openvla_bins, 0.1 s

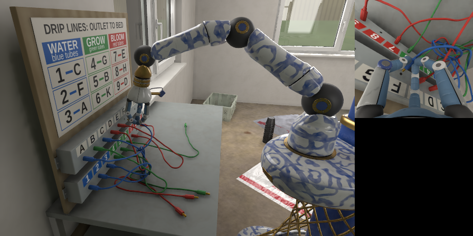R -159 11 883, -19 88 43, -4 43 -90, 5, tips 0 -14 146, 7 6 144, -4 7 144. Base. Camera 529, 0 -92 -40

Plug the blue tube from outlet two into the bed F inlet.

126 127 127 126 129 123 25 128 128 128 127 128 127 128 128 128 128 128 128
